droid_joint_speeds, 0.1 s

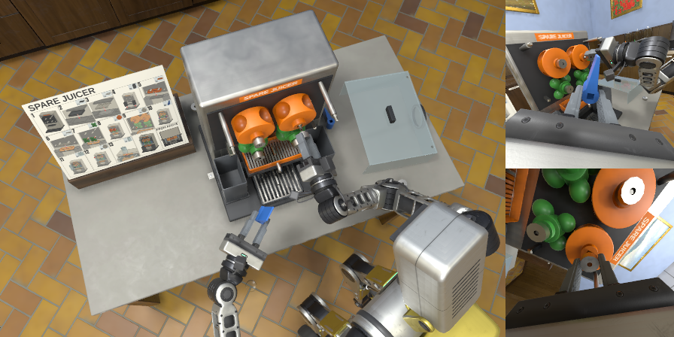R joints 41 5 -50 116 -50 -96 -85, 515 -101 386, 92 -40 1, 26 62 74, 31. L joints 19 57 -18 118 130 -38 -82, 436 132 350, 36 -93 0, -86 -33 -38, 26. Torso joints 407. Base. Camera 273 300 1430, 25 -22 -95, -67 -75 0

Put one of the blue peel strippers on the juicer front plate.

[0.02, 0.03, 0.06, -0.07, 0.06, 0.09, 0.04, 0.81, 0.00, 0.00, 0.00, 0.00, 0.00, 0.00, 0.00, 0.99, 0.000, 0.000, 0.000, 0.00]
